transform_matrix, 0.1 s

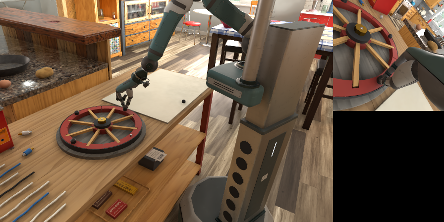R 373 470 63, 1 2 -100, 58 81 2, 0, tips 15 37 125, 17 49 125, 6 44 73. Base. Camera -560 927 617, 69 -53 -49, -58 -81 5
matrix: -0.814 0.581 0.009 0.373 0.581 0.814 0.019 0.470 0.004 0.021 -1.000 0.063; gripper: 0.000; thumb: 0.015 0.037 0.125; index: 0.017 0.049 0.125; middle: 0.006 0.044 0.073
base: 0.000 0.000 0.000

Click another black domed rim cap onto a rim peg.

matrix: -0.815 0.579 -0.005 0.371 0.579 0.815 0.001 0.467 0.005 -0.002 -1.000 0.037; thumb: 0.015 0.044 0.123; index: 0.018 0.043 0.123; middle: 0.006 0.044 0.072
